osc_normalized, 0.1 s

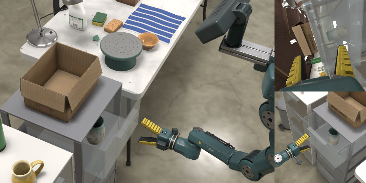R 477 -96 185, 100 0 -2, -2 0 -100, 91. Camera 114 1011 1557, 24 -67 -70, -91 -40 8

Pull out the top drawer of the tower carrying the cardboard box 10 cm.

[-0.004, -0.001, 0.004, 0.000, 0.000, 0.000, -0.99]
